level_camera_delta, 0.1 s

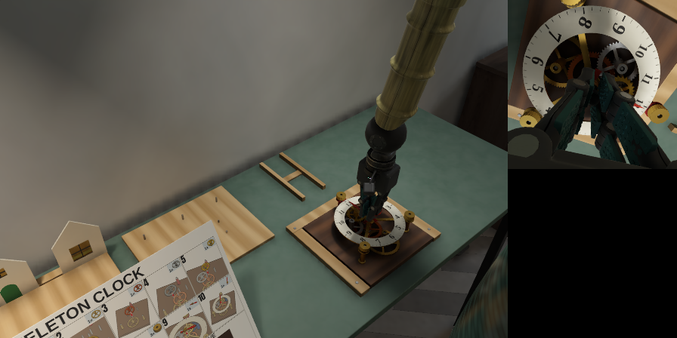R 269 816 812, 0 100 0, -70 0 71, 9. Base. Camera 918, -2 64 77, 100 3 0

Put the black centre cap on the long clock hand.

R500492500500500500491 B500500500
